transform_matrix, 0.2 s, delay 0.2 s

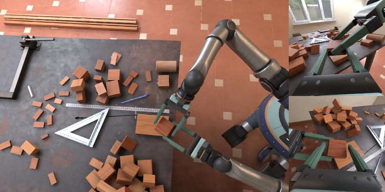R 538 -368 88, 77 18 -61, 28 -96 7, 78. L 531 -344 73, 28 -95 -9, -96 -28 -1, 59. Camera 661 -212 978, -15 -33 -93, -78 62 -10
right matrix: 0.569 0.277 0.775 0.538 0.219 -0.959 0.182 -0.368 0.793 0.067 -0.606 0.088; gripper: 0.078
left matrix: 0.014 -0.959 0.285 0.531 -0.093 -0.285 -0.954 -0.344 0.996 -0.013 -0.093 0.073; gripper: 0.059

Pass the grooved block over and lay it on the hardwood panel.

right matrix: 0.599 0.253 0.760 0.523 0.202 -0.966 0.162 -0.380 0.775 0.057 -0.629 0.106
left matrix: 0.030 -0.951 0.308 0.532 -0.115 -0.309 -0.944 -0.350 0.993 -0.007 -0.119 0.056; gripper: 0.050
